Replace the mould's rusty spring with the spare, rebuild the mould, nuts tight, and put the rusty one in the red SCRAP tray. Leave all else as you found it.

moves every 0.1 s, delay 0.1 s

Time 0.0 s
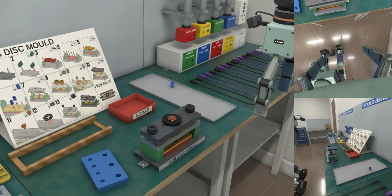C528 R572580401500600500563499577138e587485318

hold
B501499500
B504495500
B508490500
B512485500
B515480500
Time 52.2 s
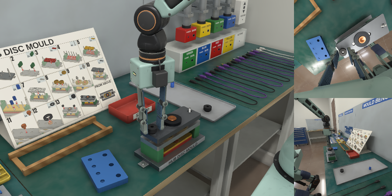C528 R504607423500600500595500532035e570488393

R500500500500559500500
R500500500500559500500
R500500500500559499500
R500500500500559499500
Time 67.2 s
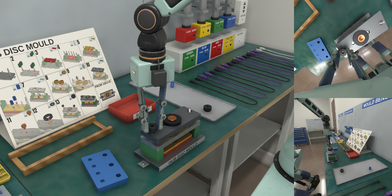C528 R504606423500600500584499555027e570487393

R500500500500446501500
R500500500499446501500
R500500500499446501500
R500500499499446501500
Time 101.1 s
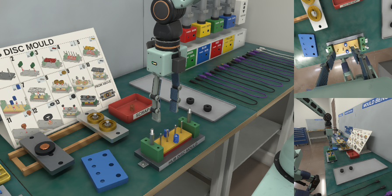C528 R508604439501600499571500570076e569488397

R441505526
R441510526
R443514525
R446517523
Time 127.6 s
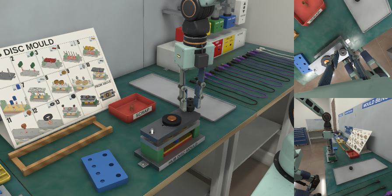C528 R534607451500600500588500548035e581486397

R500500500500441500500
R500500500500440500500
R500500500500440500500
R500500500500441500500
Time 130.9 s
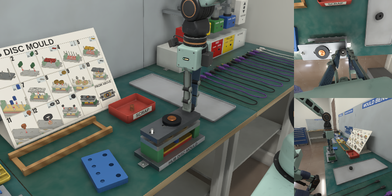C528 R533607451500600501565500576027e580486397

R500500500499559500500
R500500500499560500500
R500500499499560500500
R500500499500560500500e502500501
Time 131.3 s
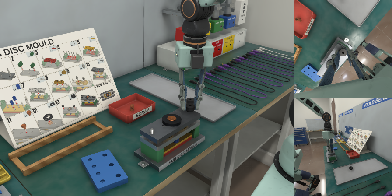C528 R534607451500600500599500486027e580486396

R500500499500560500500
R500500500499559500500
R500500500499559500500
R500500500500560500500
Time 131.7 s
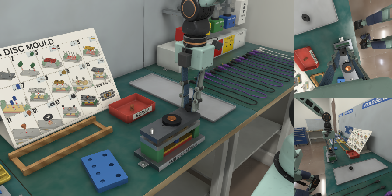C528 R534607451500600500561500421027e580486397

R500500500500559500500
R500500500499557500500
R500500500499545500500
R500500500500531500510
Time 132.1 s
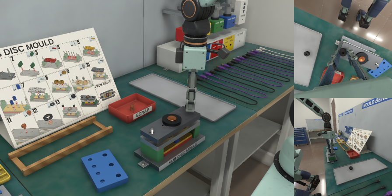C528 R534607451500600500470500405027e579486396

R500500500500517500508
R500500500499505500500
hold
hold
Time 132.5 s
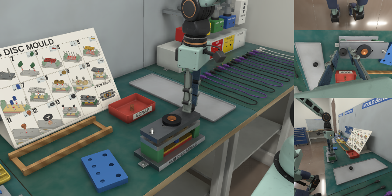C528 R534607451500600500450500413037e579486396

hold
hold
hold
hold
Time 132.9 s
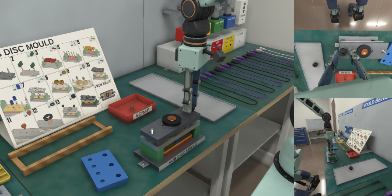C528 R534607451500600500450500413035e579486396

R500500500500475500500
R500500500500450500500
R500500500500442500500
R500500500500441501500
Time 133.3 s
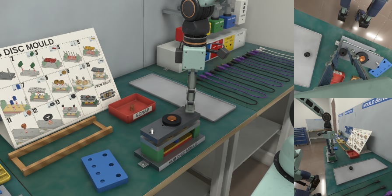C528 R534607451500600500506500400035e579486396

R500500500500440501500
R500500500500441500500
R500500500500441500500
R500500500500440501500
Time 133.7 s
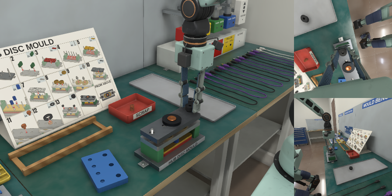C528 R534607451500600500575500434035e580486397

R500500500500441501500
R500500500500441500500
R500500500500441500500
R500500500500441500500
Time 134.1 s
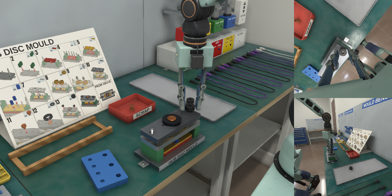C528 R534607451500600500596500527035e580486397

R500500500500440501500
R500500500500441501500
R500500500500441500500
R500500500501440500500
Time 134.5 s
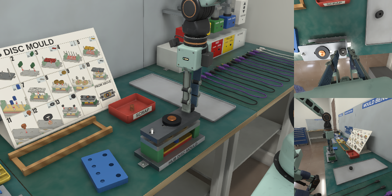C528 R534607451500600500549500587035e581486397

R499500500500440500500
R500499500500440500500
R500500500500440501500
R501500500500441501500
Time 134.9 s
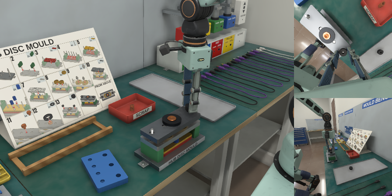C528 R533607451500600500452500588035e581486398

R500500500500441500500e504501503
R500500501500440500500
R500500501500440501500
R500500499500443501500
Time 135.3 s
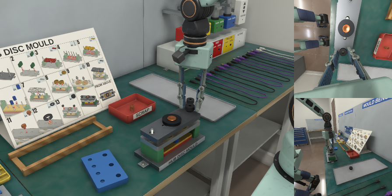C528 R534607451500600500402500518035e582486399

R500500499500455500500
R500500500501471500483
R500500501500485500500
R500500500500495500500
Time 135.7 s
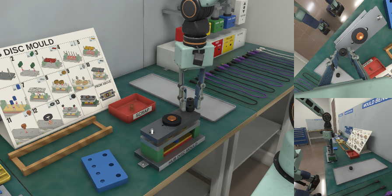C528 R534607451500600500405500470027e583486399

hold
hold
hold
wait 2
R500500500500525500500
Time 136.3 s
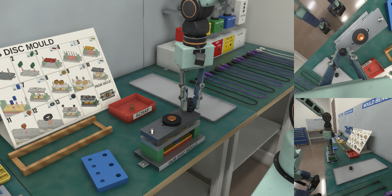C528 R534607451500600500405500470027e583486399

R500500500500550500500
R500500500500559500500
R500500500500559500500
R500500500500559499500
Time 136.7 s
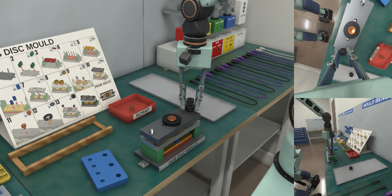C528 R534607451500600500407500538027e582486398

R500500500500560499500
R500500500500560500500
R500500500499559500500
R500500500499559499500
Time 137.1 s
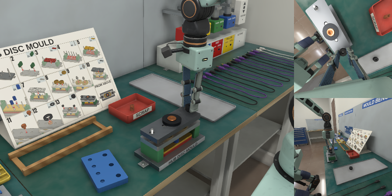C528 R533607451500600500461499592027e581486398

R500500500499560499500
R500500500499560500500
R500500500499560500500
R500500500499559500500
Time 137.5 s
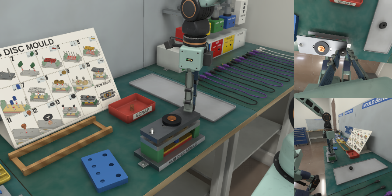C528 R533607451500600500547500588027e581486397

R500500500499559500500
R500500500499559500500
R500500500499560500500
R500500499500560500500
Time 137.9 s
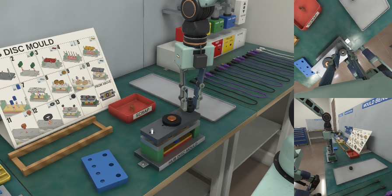C528 R533607451500600500598500518027e580486397

R500500499500560500500
R500500500499559500500
R500500500499560499500
R500500500499560499500
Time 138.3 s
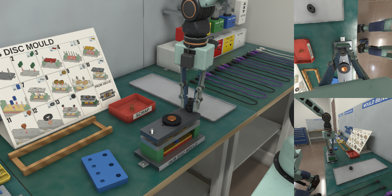C528 R534607451500600500576500435027e580486396

R500500500500560499500
R500500500499560500500
R500500500499558500500
R500500500499546500500
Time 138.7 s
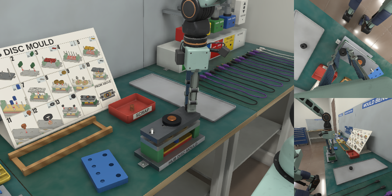C528 R534607451500600500486500401027e579486396

R500500500499529500510
R500500500499515500508
hold
hold
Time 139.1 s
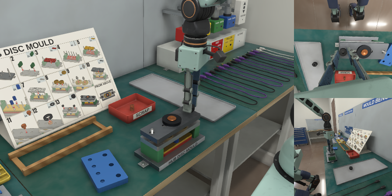C528 R534607451500600500450500413035e579486396

hold
hold
R500500500500476500500
R500500500500453500500e503499503
